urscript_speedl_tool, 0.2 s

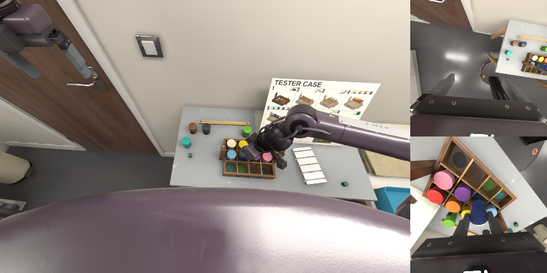R 171 613 259, -18 96 20, -76 0 -66, 40. L -333 256 302, 0 100 0, 100 0 0, 110. Base. Head 0 62. Camera 728, 0 88 47, 100 0 0

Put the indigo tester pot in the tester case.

speedl(in_tool([0.005, -0.002, 0.023, 0.00, 0.00, 0.00]), a=5) # right
rq_move(184) # right
speedl(in_tool([0.002, -0.001, 0.001, 0.00, 0.00, 0.00]), a=5) # left
rq_move(0) # left
set_base([0.000, 0.000, 0.00])
set_head([0.00, 0.00])
